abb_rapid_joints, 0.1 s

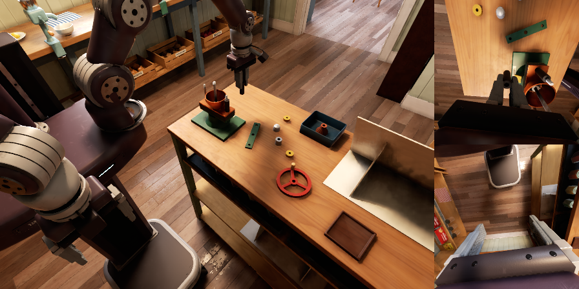R joints -38 -1 29 117 0 36 38, 286 -9 265, 0 0 -100, 0 100 0, 94. L joints 83 37 20 85 0 37 87, 112 634 169, 0 2 -100, -17 -98 -2, 17. Torso joints 861. Base. Camera 579 22 693, -48 46 -75, 75 66 -7
T_ROB_R: MoveAbsJ [-38.2,-1.1,28.5,116.7,0.0,35.9,38.2], vmax, fine, tool0;
T_ROB_R: g_MoveTo 94.0;
T_ROB_L: MoveAbsJ [83.4,37.4,19.9,85.0,-0.1,36.7,86.8], vmax, fine, tool0;
T_ROB_L: g_MoveTo 17.0;
Set_torso [860.8];
Set_base [0.0,0.0,0.0];

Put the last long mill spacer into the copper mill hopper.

T_ROB_R: MoveAbsJ [-38.2,-1.2,28.5,116.8,0.1,35.8,38.1], vmax, fine, tool0;
T_ROB_L: MoveAbsJ [87.6,29.5,20.9,91.9,0.1,37.1,84.6], vmax, fine, tool0;
T_ROB_L: g_MoveTo 0.0;
